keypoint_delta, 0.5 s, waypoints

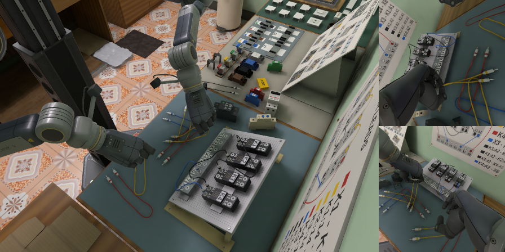R -165 604 368, 12 93 33, 94 0 -35, 10, tips 18 30 106, 18 65 108, 6 44 74, -10 41 66, -22 39 60. L 10 670 485, 20 98 3, -20 1 98, 0, tips 18 -40 106, 19 -51 107, 7 -44 67, -10 -42 59, -22 -40 54. Base. Camera 734, -4 80 59, 100 5 0

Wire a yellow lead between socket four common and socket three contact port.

R500500500503499498495499502t500500500i500499501m500500500r500500500l501500499 L516393485455505489464504483t500498499i500501500m500500501r500500500l500501501 B500500500
